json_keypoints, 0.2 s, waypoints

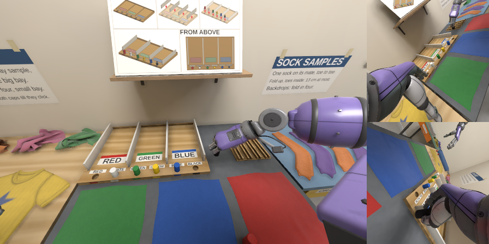R 408 -327 108, 45 -10 -89, 22 97 0, 17, tips 15 30 125, 23 63 125, 7 63 125, -10 43 55. L 400 300 202, 0 0 -100, -64 77 0, 96, tips 15 12 123, 21 -106 124, 4 -106 125, -13 -107 122. Base. Head -28 36. Camera 174 -41 495, 71 -38 -59, -47 -88 0
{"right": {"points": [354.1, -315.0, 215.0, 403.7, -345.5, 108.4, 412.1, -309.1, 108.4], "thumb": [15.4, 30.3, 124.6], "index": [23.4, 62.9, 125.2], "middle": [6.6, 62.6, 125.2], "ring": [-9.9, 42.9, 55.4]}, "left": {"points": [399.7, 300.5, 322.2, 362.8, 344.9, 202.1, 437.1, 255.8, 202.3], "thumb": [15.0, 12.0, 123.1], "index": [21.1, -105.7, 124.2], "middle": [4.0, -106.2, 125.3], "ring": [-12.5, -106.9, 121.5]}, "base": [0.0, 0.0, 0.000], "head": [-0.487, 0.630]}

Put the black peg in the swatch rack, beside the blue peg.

{"right": {"points": [346.0, -288.7, 214.7, 397.9, -308.3, 107.6, 401.5, -285.8, 107.7], "thumb": [15.9, 41.7, 121.7], "index": [22.8, 57.8, 123.5], "middle": [6.3, 55.8, 122.6], "ring": [-9.9, 42.8, 55.6]}, "left": {"points": [399.5, 300.2, 322.3, 362.6, 344.6, 202.1, 436.9, 255.5, 202.4]}}
